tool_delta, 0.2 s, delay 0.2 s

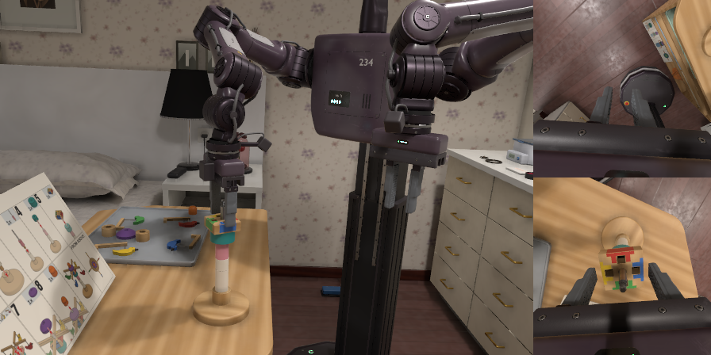R -78 298 831, 0 100 0, 45 0 -89, 71. L 234 212 684, 0 100 0, -77 0 63, 26. Base. Camera 520, 1 25 97, 100 -4 0

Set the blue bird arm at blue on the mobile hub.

R504467428500500540445 L500500500500500500500 B500500500
